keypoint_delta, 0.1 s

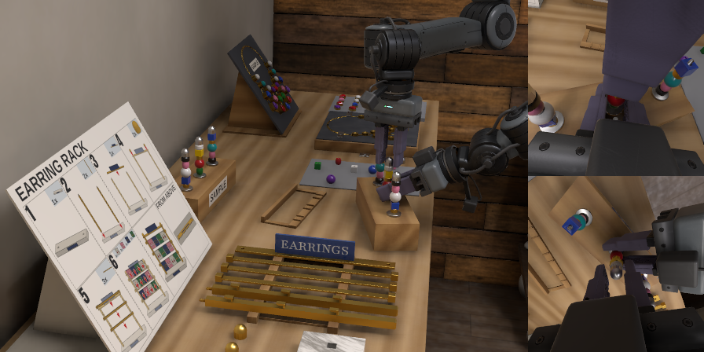R 244 515 1422, 0 100 1, 87 0 -49, 24. L 244 580 1422, -80 50 33, 38 0 92, 26. Base. Camera 655, 0 36 93, 100 -1 0

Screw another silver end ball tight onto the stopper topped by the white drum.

R500500501521500487480500511 L500500500491500477510500524 B500500500
